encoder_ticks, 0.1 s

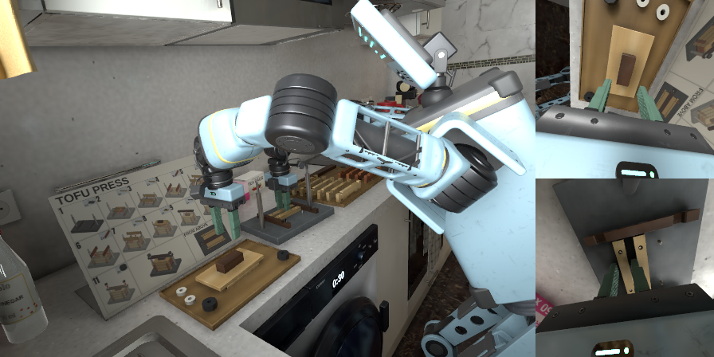R joints 127 3 -108 68 -73 78 -10, 561 13 40, 0 0 -100, -95 32 0, 22. L joints -22 138 38 90 121 -73 109, 542 347 118, -1 1 -100, 99 -15 -1, 46. Torso joints 413. Base. Camera 70 908 459, 49 -82 -29, -87 -48 -11
3496,2080,816,2820,1221,2937,1934,22,1802,3613,2480,3067,3430,1215,3293,46,413,0,0,2048

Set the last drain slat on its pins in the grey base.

3500,2081,819,2821,1223,2940,1934,30,1802,3613,2480,3067,3430,1215,3293,46,413,0,0,2048
